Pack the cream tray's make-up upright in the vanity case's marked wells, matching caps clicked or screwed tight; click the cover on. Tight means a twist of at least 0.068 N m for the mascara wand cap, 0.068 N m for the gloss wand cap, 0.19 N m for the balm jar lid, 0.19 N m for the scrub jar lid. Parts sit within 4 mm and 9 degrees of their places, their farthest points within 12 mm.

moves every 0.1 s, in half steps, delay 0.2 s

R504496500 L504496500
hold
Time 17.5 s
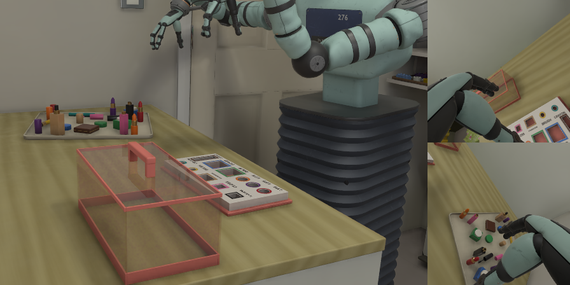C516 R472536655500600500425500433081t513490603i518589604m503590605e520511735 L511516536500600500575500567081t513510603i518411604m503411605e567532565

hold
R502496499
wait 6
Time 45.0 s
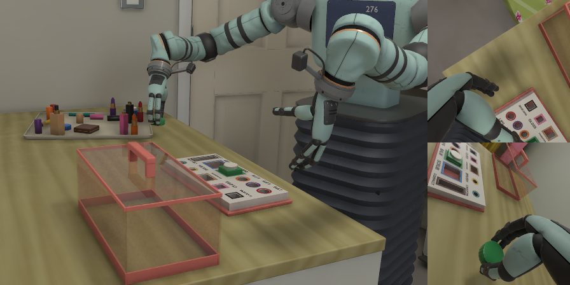C516 R474576570499600501488501401032t513517605i520562606m505562605e501537661 L539556463440549564466413535081t513510603i518411604m503410605e607526500

R547500445498464501500e495522442
R547500445500464500500
R548500447500464500500
R548500447500464500500
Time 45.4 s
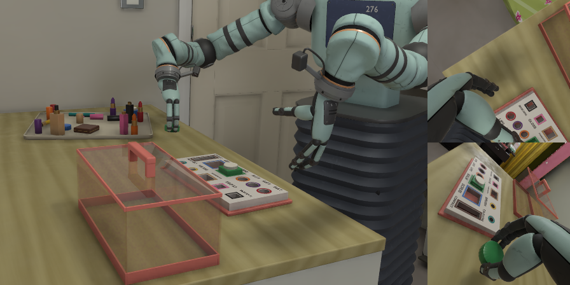C516 R484576557499600500516500401032t513517605i520562606m505562605e499540649 L539556463440549564466413535081t513510603i518411604m503410605e607526500

R547502445500464500500
R547502445500464500500
R548500447500464500500
R548500447500464500500
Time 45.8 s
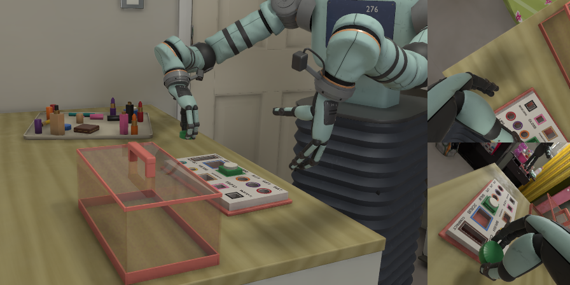C516 R495578545499600500543501410032t513517605i520562606m505562605e498542636 L539556463440549564466413535081t513510603i518411604m503410605e607526500

R548500447500464500500
R548500447499464498500
R547500445499464498500
R545500446498464501500
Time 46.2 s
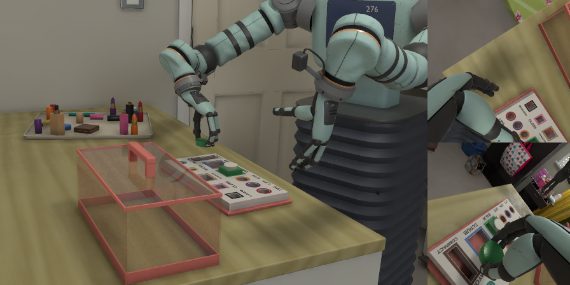C516 R505578533500600501567500426032t513517605i520562606m505562605e500542620 L539556463440549564466413535081t513510603i518411604m503410605e607526500

R546500448499466503500
R544502453500468500500
R535506463500474500500
R525510475498482501500
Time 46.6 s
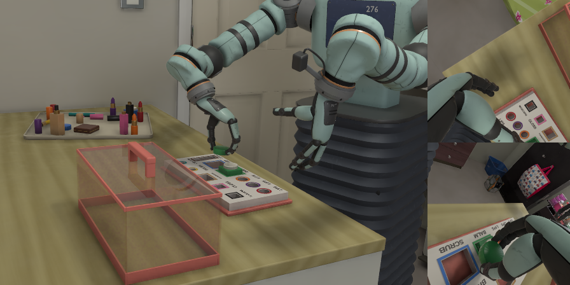C516 R515580522500600500584500446032t513517605i520562606m505562605e505540603 L539556463440548564466413535081t513510603i518411604m503410605e607526500

R513508489
R504500499500498500500
hold
hold
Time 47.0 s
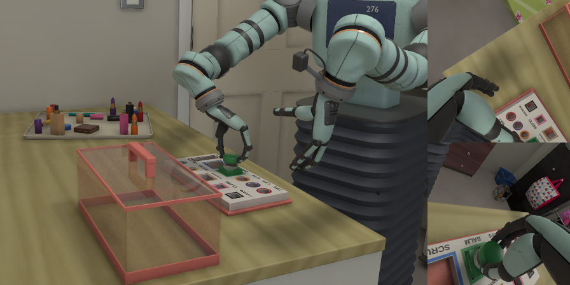C516 R518581518500600500588500453032t513517605i520562606m505562605e508539598 L539556463440548564467413535081t513510603i518411604m503410605e607526500

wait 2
R501498502
R500498504i499496499m501497500
hold
R501498502
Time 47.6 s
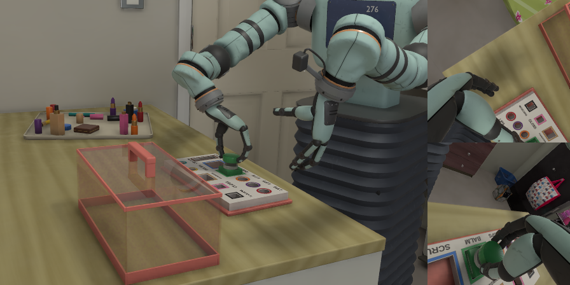C516 R518582518500600500588500453032t513517605i520562606m505562605e508539598 L539556463440548564467412535081t513510603i518411604m503410605e607526500

hold
hold
R501498502497500499500
R501502504496500495500
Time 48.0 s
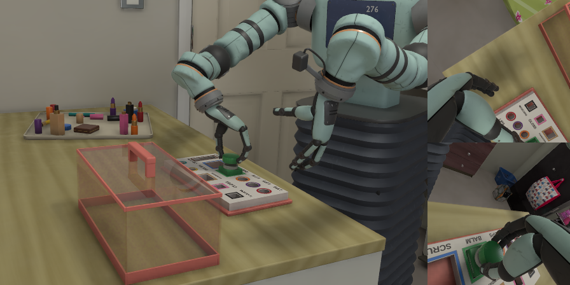C516 R518582518500600500588500453033t513517605i520562605m506562606e508540598 L539556463440548564467413535081t513510603i518411604m503410605e607526500

R501506504
R501510502
R501508502
R503504501
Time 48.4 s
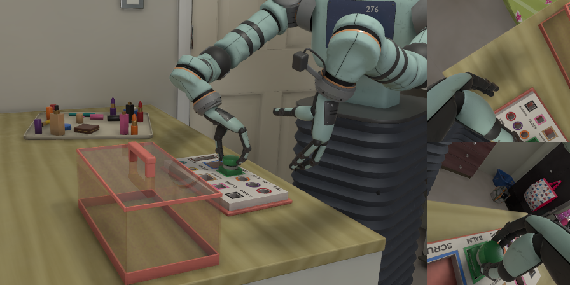C516 R518584518502600499588497453033t513517605i520562605m506562606e509541598 L539556463440548564467413535081t513510603i518411604m503410605e607526500

hold
hold
hold
R501498504500540500500e499524530 L501498508495506504500t500495501i500505501m500505500
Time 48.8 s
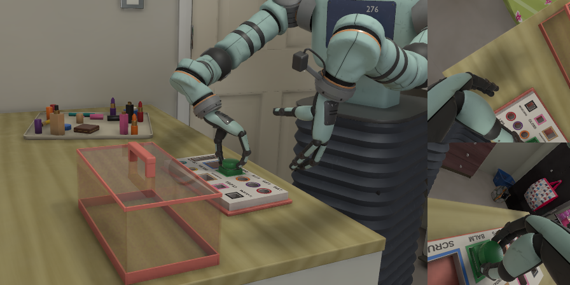C516 R518585518502600499588498453033t513517605i520562605m506562606e509541598 L539556463440548564467412535081t513510603i518411604m503410605e607526500

R501498504500580500500 L500500511491512510500
R501496504498592501500 L499502513487518516500i500505501m500505500
R501498504498592501500 L498506516482520520500t500494500i500505500m500505500
R501498502500592500500e515532537 L497506514481522523500i500505500m500505500
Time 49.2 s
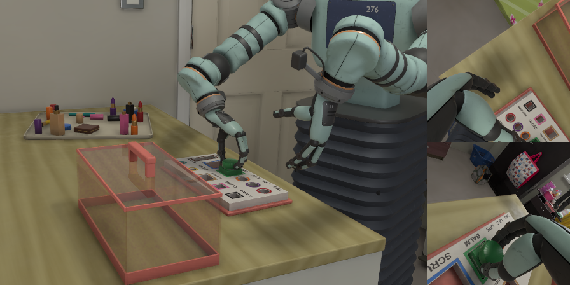C516 R518585518501600498557498418033t513517605i520562605m506562606e508547609 L538557464442549566476413543077t513506604i518416605m504415605e608530501

R503498501500592500500 L496508512483524522500t500495500i500504500m500505500
R503498501498592501500 L495508515483522522500t500495500i500504500m500505500
R501498502498594501500e551544489 L495506515483522522500t500494500i500504500m500505500
R501498502500594500500 L497506514483522522500t500494500i500504500m500505500
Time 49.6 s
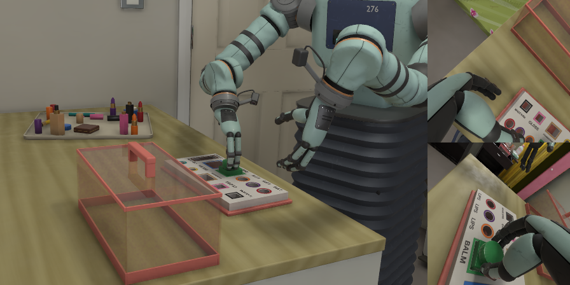C516 R518585518500600498492498400032t513517605i520562605m506562606e512554615 L537559467446549568498418558065t513499604i518422606m504421605e611538504

R500498500500594500500 L496508512481522523500t500495500i500504500m500505500e523522499
R501498502501594502500e570524449 L494508513481524523500t500495500i500504500m500505500e523520498
R503500501501594502500e548502442 L496506512483524522500t500495500i500504500m500505500
R501498502501594502500e544490436 L495506515483522522500t500495500i500504500m500505500
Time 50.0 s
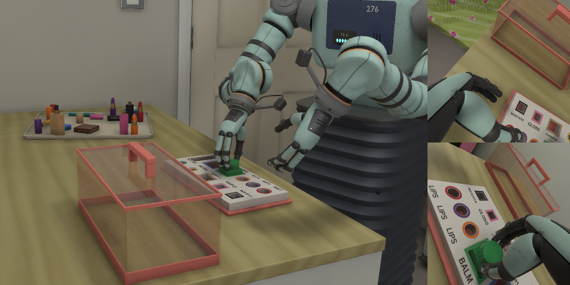C516 R518585518499600498429498430033t513517605i520562605m506562606e527562607 L536562470450551570523429567053t513493604i518427605m504427605e615544505

R499496503501586502500t502508499m499496499 L493506516483522522500t500495500i500504500m500505500
R501498502501554502500 L493508516483522522500t500496500i500505500m500505500
L494506513482522520500t500496500i500505500m500505500e514514503
Re494496496 L496504512485518517500t500496500i500505500m500505500e517508493
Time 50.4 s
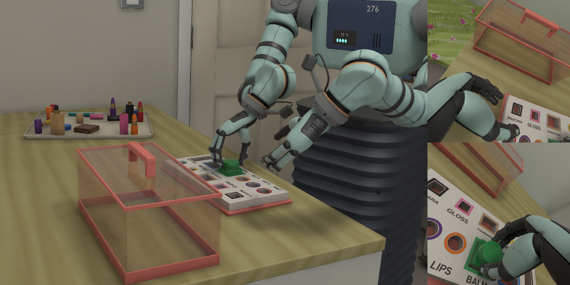C516 R518585518499600499402499481033t514516605i520561605m505561606e539562596 L534564472454553572545444570042t513487604i518432605m504433605e617549508

L497502510490512513500t500496500i500505500m500505500e512504497
L498498507495506509500t500496500i500505500m500505500
L500498504499502503500t500496500i500506500m500505500
L501498502t500496500i500506500m500505500
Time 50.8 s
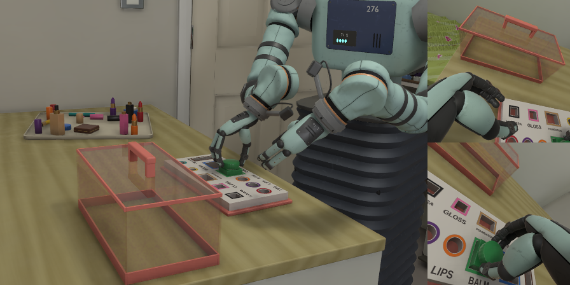C516 R518585518498600499402498482032t514517605i520562605m505561606e538561595 L534565474456554571557456569031t513483604i517438605m504440605e620550507

Lt500496500i500506500m500505500
Lt500496500i500506500m500505500
Lt500496500i500506500m500505500
L499496503t500496500i500506500m500505500
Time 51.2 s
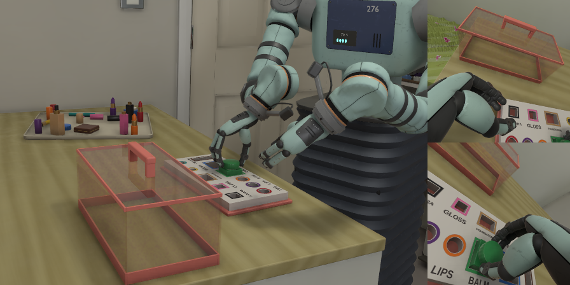C516 R518585518498600500402498482032t514517605i520562605m505561606e538561595 L534565474456554572557455569020t513479605i517446606m504446605e620550507

Rt500508498m500497499 Lt500496500i500506500m500505500
L499496503t500495500i500506500m500505500
Lt500495500i500507500m500505500
Rt500511498i499494499m500496499 Lt499495500m500505500
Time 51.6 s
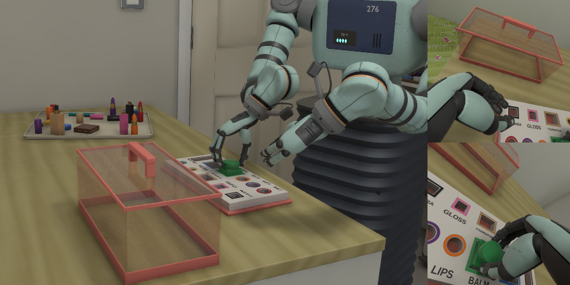C516 R518585518498600500402498482032t514517605i520562605m505561605e538561595 L533565474456554572557455569009t513474605i517453606m504452605e620550507

Rt501516497i499492498m500493498 Lt499495500i500504499m500505500
R501496502500502500500t500508499i499496499m500497499 L500498504497502503500t500495500
R501496502500504500500t500499500i500501500m500501500 L498500507492508507500t500495500
L497502510490514513500
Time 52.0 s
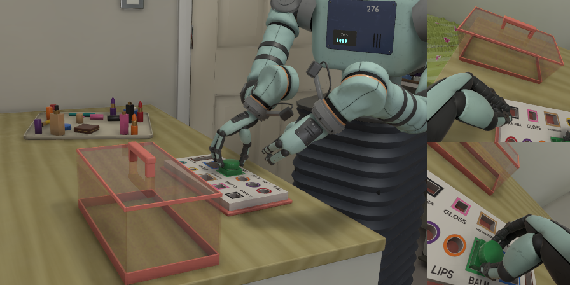C516 R518585518498600500402498482032t513517604i520561605m505561605e538561595 L533565474456554571558456569000t513468605i518458605m504457606e620550507

R499496503500498500500t500498500i500502500m500502500 L496504512485518517500t501492497i500506498m500503498
R499498503500476500500t500498500i500502500m500502500 L495506515482520520500t502483493i499512495m500506497
R498500501501440497500t500497500i500503500m500503500 L493506516483522522500t502482492i498513495m500506497e508504499
R498498501501416497500t500495500i500506500m500506500 L493506516483522522500t501492497i498506498m500502499e509500494
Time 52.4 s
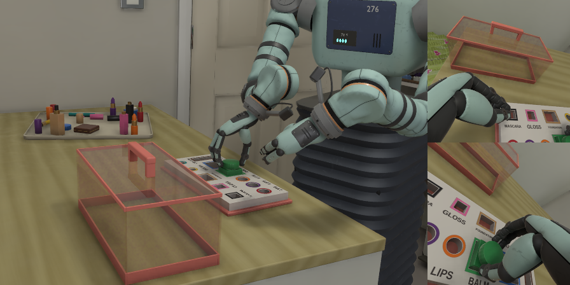C516 R518585518498600500403498476037t513514605i520564605m505563605e536561597 L532567476459557571571471565000t512464604i519459605m504459605e620552509

R501498502501408497500 L495506515482522520500t501500500i497500500m500499500e501502502
R501498504501406497500 L495506515482522520500
R501496504499406498500 L495506515483522522500t501500500i499500500
R501494502499406498500 L495506515483522522500t501498499e499496496
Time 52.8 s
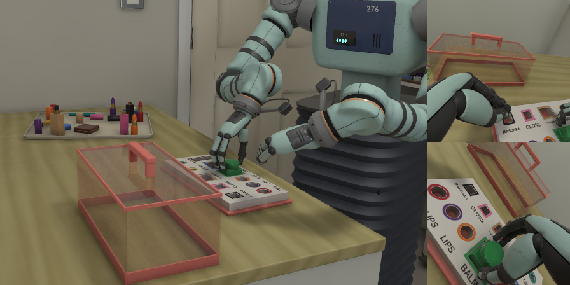C516 R518586518499600501439500421047t513510605i520569605m505569605e516555608 L531569479461561569584492554000t511464604i518459605m503459605e621553509

R503494501499408498500 L497506514482522520500t501498499e499492492
R503496501499408498500 L498508511482522520500i500501499
R501496502499406498500e473462491 L497514514483522522500t501499499
R498494501499408498500 L496532512486518518500
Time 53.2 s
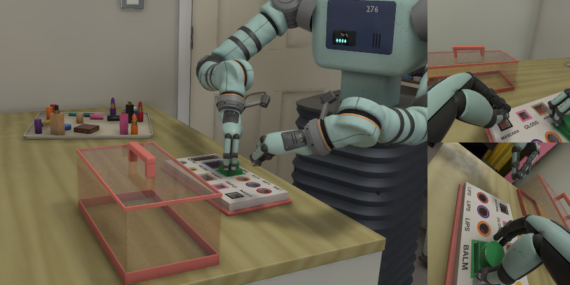C516 R518586518499600500505501400047t513510605i520569605m505569605e505546613 L529572481463564567592512538000t511464603i518459605m503458605e621552509

R500494500499408498500 L497560508489512511500i501500500
R503496501500406500500 L500566506493506505500i501499500
R503496501500408500500 L503548503
R503494501499430498500 L503528501
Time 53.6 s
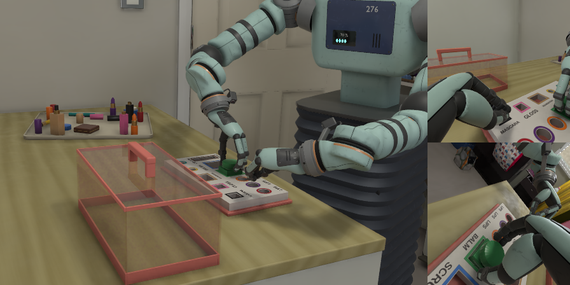C516 R518586518499600500569501427047t513510605i520569605m505569605e503539606 L528583483464566565593524528000t511465603i518461605m503459605e617551511

R504494500499466498500 L503518503500500500500m500501500
L503510503t501499499
hold
Li501498500
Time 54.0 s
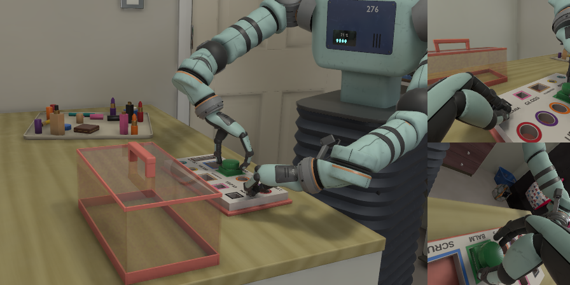C516 R518585518500600499588499453047t513510605i520569605m505569605e506537599 L528587483463566565593525528000t511465603i519461605m503459604e615549510

hold
Lt500498500
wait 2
R500498500501500502500
Lt500499499i500497501
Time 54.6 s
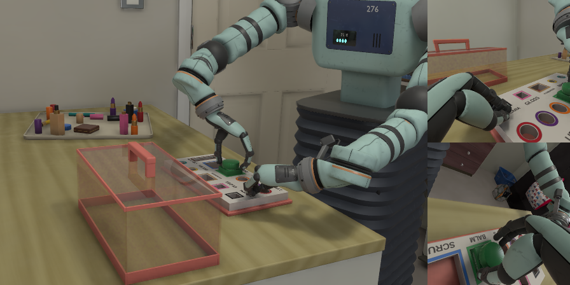C516 R518585518500600499588500453047t513510605i520569605m505569605e506537598 L528587483463566565593525528000t511465603i519461604m503459604e615549510

hold
hold
R501496497500502500500t500506500i500495500m500495500
R501496497500504500500
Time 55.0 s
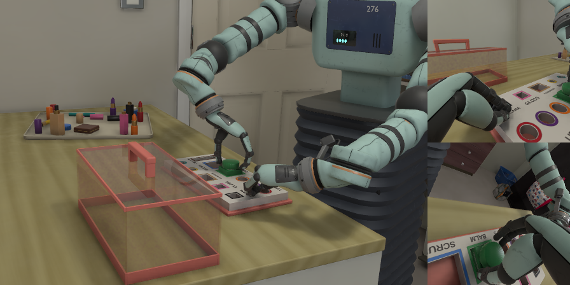C516 R518585518499600500588500453047t513510605i520569605m505569605e506537598 L528587483463566565593525528000t511465603i519460605m503459604e615549510

R502498499500504500500t500506500i500495500m500495500
R500498500500512500500t500505500i500495500m500495500
R500498500500548500500t500499500i500495500m500495500 Li500499500
R500500500500586500500i500495500m500495500e485526562
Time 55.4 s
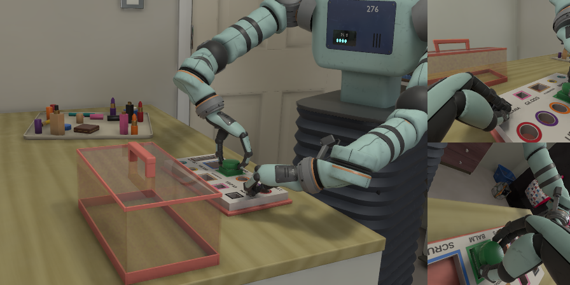C516 R518585518499600500585500448036t513515605i520563605m505563605e505537599 L528587483463566565593525528000t511465603i519459605m504459604e615549510

R500498500500602500500t501505499i500499500m500498499
R500498500499606498500t501516497i499494499m500493498
R499500498497606499500t502525494i499490498m500489496e509528529
R499498498498606501500t502526492i498487496m500486495
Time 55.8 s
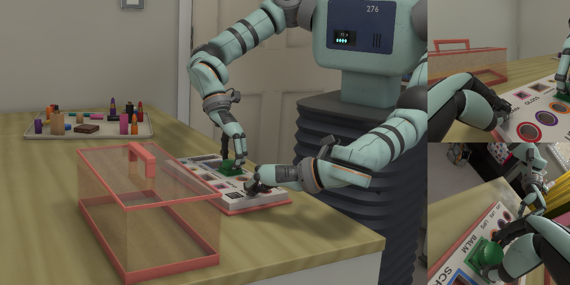C516 R518585518500600501530501405033t513516604i520561605m505562605e502541611 L528587483463566565593525528000t511466603i518461605m503459604e615549510

R499498498498606501500t502527492i498486496m499485495
R499498498500606500500i498486496
R497498499501608502500
R500498500501608502500
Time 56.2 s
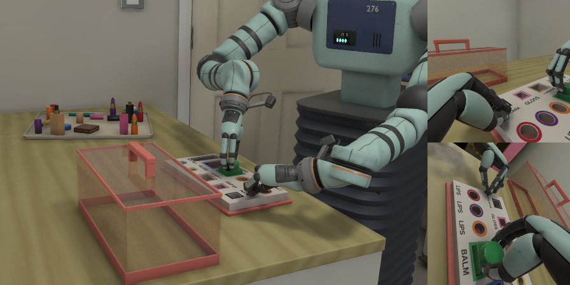C516 R518585518501600500452500412031t512517604i520560605m505560605e510550610 L528587483463566565593525528000t511466603i518461605m503459604e615549510

R500498500501606502500
R501498502501598504500
R503498501503562503500
R503500501
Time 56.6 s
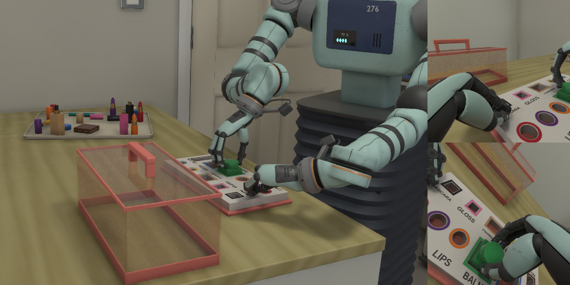C516 R517585518501600499404500472031t512517605i520559605m505560605e530559597 L528587483463566565593525527000t511466603i518461605m503459604e615549510

R501500502501504502500
hold
hold
R500498500502502499500t502521495i499490498m500490497
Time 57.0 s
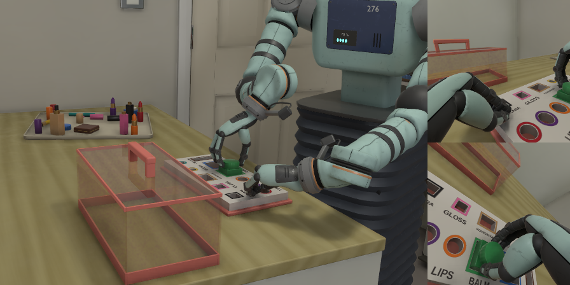C516 R518585518500600499402500482031t512517605i520559605m505560605e534559595 L528587483463566565593525528000t511466603i518461605m504459604e615549510

Rt501507499i500497499m500496499
Rt500499500i500501500m500501500
R498498501500492500500t500499500i500501500m500501500
R500498500500458500500t500499500i500502500m500502500
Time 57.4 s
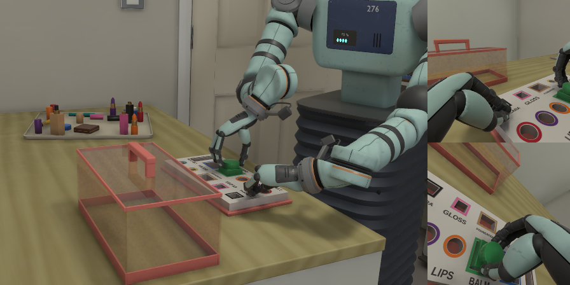C516 R518585518500600500401500483033t512515605i520560605m505561605e535559595 L528587483463566565593525528000t511466603i518461605m504459604e615549510

R500500500500424500500t500498500i500502500m500502500e413482553
R500500500500410500500t500495500i500505500m500505500
R500498500500408500500t500493499i500507500m500507499
R500496500499406498500t500496500m501505500
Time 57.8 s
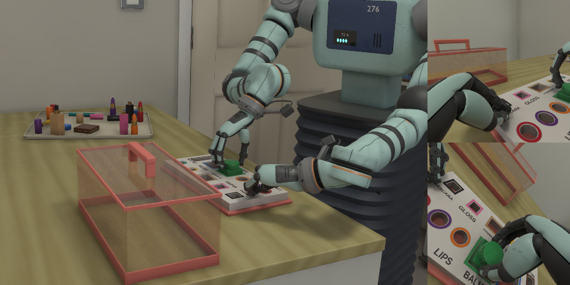C516 R518586518499600500420499440039t513512605i520563605m505564606e520556604 L528587483463566565593525528000t511466603i518460605m504459604e615549510

R502498499501406497500t500499500
R502496499501406497500
R502496499499406498500
R502496499499408498500
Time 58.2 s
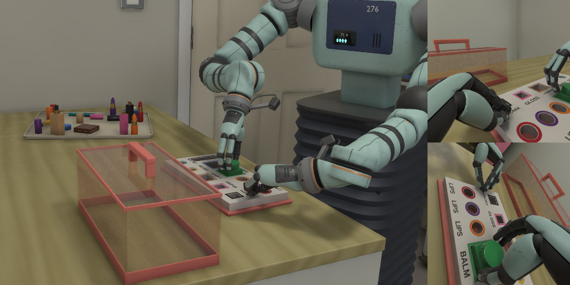C516 R518586518499600501479501402048t513509605i520569605m505569606e506547612 L528587483463566565593525528000t511466603i518460605m504459604e615549510

R500496500499408498500
R499496498499406498500
R501496497499406498500
R504496499501408497500
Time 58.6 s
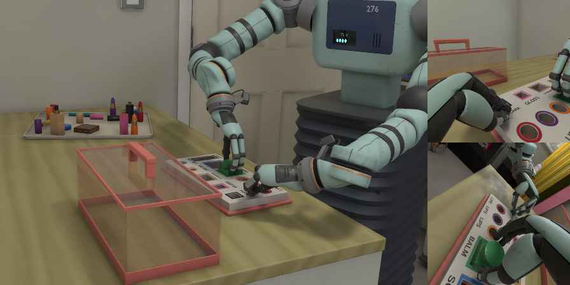C516 R518586518499600500547501412048t513509605i520569605m506569606e501539610 L528587483463566565593525528000t511466603i518460605m504459604e615549510

R502496499499414498500
R502496499499446498500
R502496499500482500500
hold
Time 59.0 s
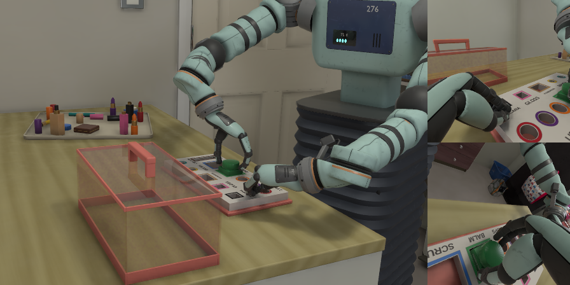C516 R518585518500600500588499453048t513509605i520569605m506569606e505535598 L528587483463566565593525528000t511466603i518460605m504459604e615549510

hold
R503500501501504502500t500506500i500495501m500495500 Li500499500
R503500501501506502500
R500498500500506500500i500495500m500494500
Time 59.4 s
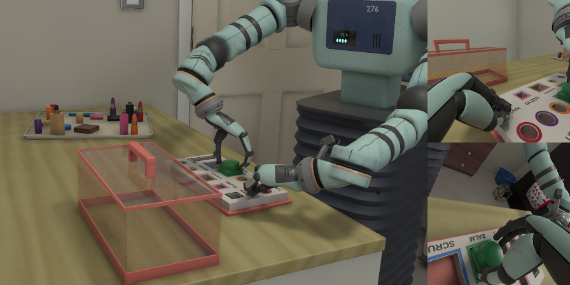C516 R518585518499600500588500453046t513510605i520568605m506568606e505535598 L528587483463566565593525528000t511466603i518460605m504459604e615549510

R500498500500512500500t500504500i500494500m500494500
R500498500500544500500t500504500i500493500m500494500
R499498498500578500500t500501500m500499500
R500500500500594500500t500504499i500497499m500497499e483516556
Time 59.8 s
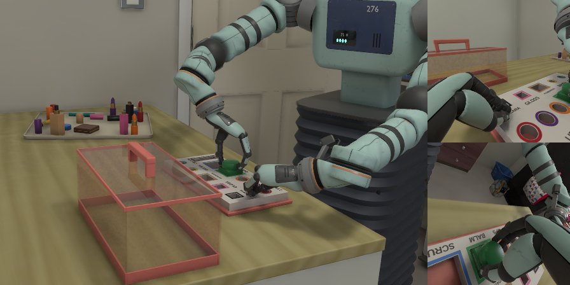C516 R518585518499600500579501438034t513514605i520561606m506562606e503536602 L528587483463566565593525528000t511466603i518461604m504459604e615549510

R500500500500596500500t501515497i499493498m499492497
R500500500500596500500t503525493i498488496m499487495e501520530
R500498500498598501500t503527492i498486496m499486495
R500498500498598501500t503527492i498486496m500485495
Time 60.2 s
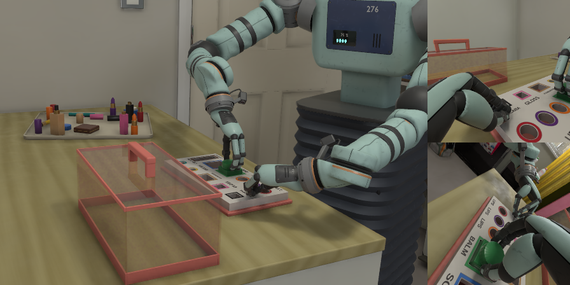C516 R518586518499600501518501402031t512516604i520560605m505561605e501539612 L528587483463566565593525528000t510466603i518461604m504459604e615549510

R499498498498598501500
R499498498498598501500
R498498501501598502500
R498498501501598502500
